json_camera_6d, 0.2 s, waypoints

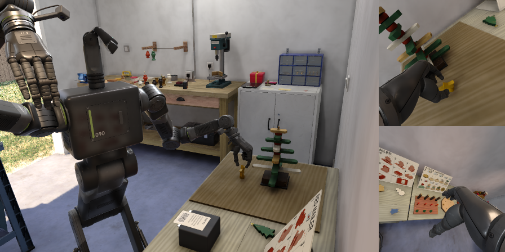R -305 -63 631, 4 94 33, 60 24 -76, 96, tips 15 -12 123, 21 106 124, 4 106 125, -13 107 122, -28 104 102. L 257 187 1432, -4 98 22, -86 -14 49, 17, tips 16 -24 124, 16 -69 125, 6 -44 74, -10 -41 66, -21 -39 60. Base. Camera 739, -4 -94 -33
{"right": {"position": [-0.305, -0.063, 0.631], "rotation": [0.801, -0.227, 0.554, 0.597, 0.244, -0.764], "gripper": 0.096, "thumb": [0.015, -0.012, 0.123], "index": [0.021, 0.106, 0.124], "middle": [0.004, 0.106, 0.125], "ring": [-0.013, 0.107, 0.122], "little": [-0.028, 0.104, 0.102]}, "left": {"position": [0.257, 0.187, 1.432], "rotation": [-0.505, 0.169, -0.847, -0.863, -0.140, 0.486], "gripper": 0.017, "thumb": [0.016, -0.024, 0.124], "index": [0.016, -0.069, 0.125], "middle": [0.006, -0.044, 0.074], "ring": [-0.010, -0.041, 0.066], "little": [-0.021, -0.039, 0.060]}, "base": [0.000, 0.000, 0.000]}

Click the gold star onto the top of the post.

{"right": {"position": [-0.305, -0.063, 0.631], "rotation": [0.801, -0.226, 0.554, 0.597, 0.245, -0.764], "gripper": 0.096, "thumb": [0.015, -0.012, 0.123], "index": [0.021, 0.106, 0.124], "middle": [0.004, 0.106, 0.125], "ring": [-0.013, 0.107, 0.122], "little": [-0.028, 0.104, 0.102]}, "left": {"position": [0.258, 0.205, 1.438], "rotation": [-0.505, 0.170, -0.846, -0.862, -0.141, 0.487], "gripper": 0.014, "thumb": [0.015, -0.028, 0.124], "index": [0.016, -0.063, 0.124], "middle": [0.006, -0.044, 0.074], "ring": [-0.010, -0.041, 0.065], "little": [-0.021, -0.039, 0.059]}, "base": [0.000, 0.000, 0.000]}
